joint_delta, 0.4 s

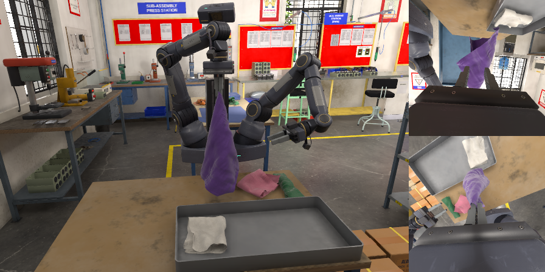R joints -22 23 21 66 -26 103 59, 430 -71 497, 5 0 -100, -35 -94 -1, 2. L joints 33 29 13 106 47 73 46, 424 153 292, 4 -96 -27, 100 5 0, 35. Torso joints 579. Base. Camera 1437 -218 665, -95 8 -32, 9 100 -3

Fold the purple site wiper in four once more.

R481495468501509496669498 L491500503518508475492500 B500500500
